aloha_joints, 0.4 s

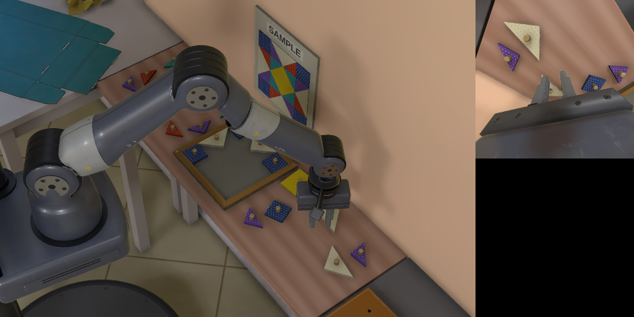R joints 22 60 68 0 51 -89, 568 -202 60, 1 0 -100, -92 39 -1, 24. Torso joints 532. Base. Camera -40 -1082 1496, 28 59 -76, 90 -43 -1
[0.381, 1.046, 1.195, 0.005, 0.895, -1.554, 0.22, 0.532, 0.000, 0.000, 0.000]

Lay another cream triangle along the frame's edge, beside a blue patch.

[0.502, 1.123, 1.050, -0.002, 0.963, -1.524, 0.22, 0.532, 0.000, 0.000, 0.000]
